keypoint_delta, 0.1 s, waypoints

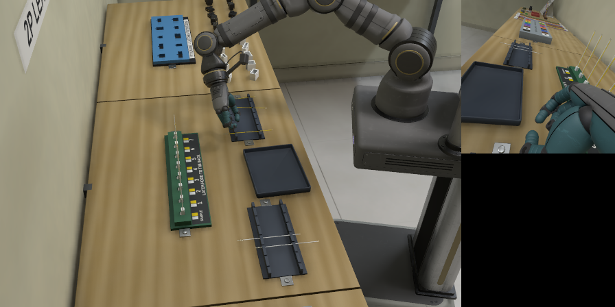R 14 785 1087, 48 87 -13, -27 0 -96, 6, tips 15 26 91, 15 53 92, 5 37 62. Base. Camera 1647, 0 63 78, 100 0 0

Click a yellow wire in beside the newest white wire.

R581498500417527536434528534t500500500i500500500m500500500 B500500500
